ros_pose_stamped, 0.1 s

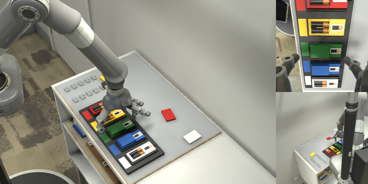R 500 -134 86, 0 0 -100, 97 24 0, 125, tips 0 -77 176, 30 125 157, 0 71 178, -30 121 160. Base. Camera 299 -1163 1248, 19 70 -69, 96 -29 -2
pose: {position: {x: 0.4998, y: -0.1345, z: 0.0861}, orientation: {x: -0.615, y: -0.788, z: -0.001, w: 0.001}}
gripper: {position: 0.1249}
thumb: {thumb_x: 0.0000, thumb_y: -0.0768, thumb_z: 0.1763}
index: {index_x: 0.0303, index_y: 0.1246, index_z: 0.1571}
middle: {middle_x: 0.0000, middle_y: 0.0714, middle_z: 0.1781}
ring: {ring_x: -0.0303, ring_y: 0.1208, ring_z: 0.1604}
base: {forward: 0.0000, left: 0.0000, turn_left: 0.000}

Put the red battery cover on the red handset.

pose: {position: {x: 0.5349, y: -0.1284, z: 0.0859}, orientation: {x: -0.627, y: -0.779, z: -0.002, w: -0.003}}
gripper: {position: 0.1088}
thumb: {thumb_x: 0.0000, thumb_y: -0.0698, thumb_z: 0.1763}
index: {index_x: 0.0303, index_y: 0.1247, index_z: 0.1573}
middle: {middle_x: 0.0000, middle_y: 0.0595, middle_z: 0.1781}
ring: {ring_x: -0.0303, ring_y: 0.1243, ring_z: 0.1572}
